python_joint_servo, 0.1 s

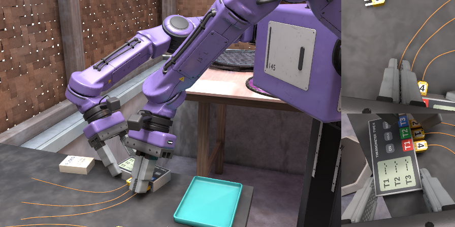R joints 92 0 55 39 7 -92 103, 567 34 21, -36 49 -79, 81 59 0, 64. L joints 130 3 27 99 92 51 97, 561 147 28, 35 26 -90, 59 -81 -1, 6. Torso joints 672. Camera 684 780 437, -27 -89 -36, -96 30 0
right.servo_j([1.613, -0.004, 0.952, 0.677, 0.116, -1.603, 1.796])
right.gripper.move(0.064)
left.servo_j([2.269, 0.052, 0.478, 1.733, 1.599, 0.889, 1.694])
left.gripper.move(0.006)
torso.move(0.672)

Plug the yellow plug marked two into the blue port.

right.servo_j([1.615, 0.002, 0.950, 0.687, 0.112, -1.560, 1.803])
right.gripper.move(0.052)
left.servo_j([2.268, 0.053, 0.488, 1.736, 1.609, 0.893, 1.688])
left.gripper.move(0.008)
